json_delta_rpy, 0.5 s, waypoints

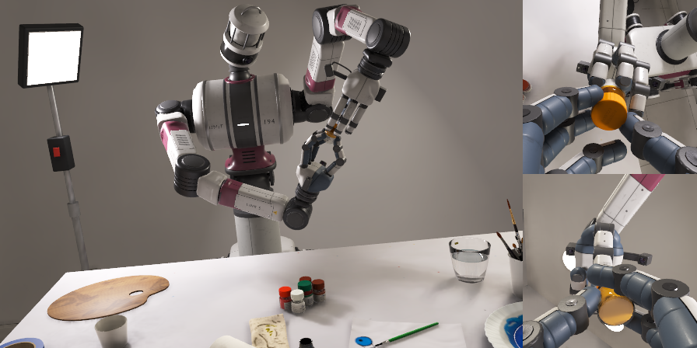R 564 229 339, 28 40 87, -34 -81 48, 19, tips 0 -15 144, 23 -8 140, 0 21 147, -23 14 146. L 584 251 369, -32 -46 -83, -94 28 21, 16, tips 0 16 144, 23 -14 145, 0 -18 147, -23 8 139. Camera 1786 92 550, -97 -3 -22, -1 99 -10

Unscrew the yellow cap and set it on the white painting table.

{"right": {"position": {"x": -0.5, "y": -0.3, "z": 0.2}, "rotation": {"roll": -0.2, "pitch": -0.5, "yaw": -0.7}, "grip": 0.03, "thumb": {"thumb_x": 0.0, "thumb_y": 26.1, "thumb_z": -14.0}, "index": {"index_x": 0.0, "index_y": 0.0, "index_z": -1.0}, "middle": {"middle_x": 0.0, "middle_y": -23.6, "middle_z": -9.6}, "ring": {"ring_x": 0.0, "ring_y": -19.7, "ring_z": -8.9}}, "left": {"position": {"x": -1.5, "y": 1.3, "z": 1.1}, "rotation": {"roll": 4.6, "pitch": 5.0, "yaw": 10.5}, "grip": 0.01, "thumb": {"thumb_x": 0.0, "thumb_y": -25.2, "thumb_z": -13.1}, "index": {"index_x": 0.0, "index_y": 22.3, "index_z": -11.6}, "middle": {"middle_x": 0.0, "middle_y": 18.2, "middle_z": -7.1}, "ring": {"ring_x": 0.0, "ring_y": 0.1, "ring_z": 0.0}}}
